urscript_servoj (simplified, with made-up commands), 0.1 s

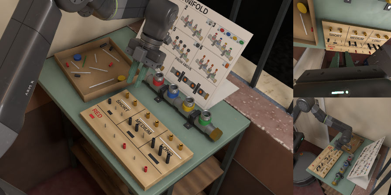R joints 5 57 56 4 94 3, 595 -94 153, -46 12 -88, -16 -99 -5, 19. Torso joints 471. Base. Camera -67 -443 855, 63 29 -72, 47 -88 7
servoj([0.0853, 1.0012, 0.9820, 0.0779, 1.6430, 0.0503])
rq_move(211)
set_torso([0.471])
set_base([0.000, 0.000, 0.0000])

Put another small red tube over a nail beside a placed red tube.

servoj([0.0169, 0.9795, 0.9565, 0.0855, 1.5327, 0.0747])
set_base([0.000, 0.000, -0.0002])
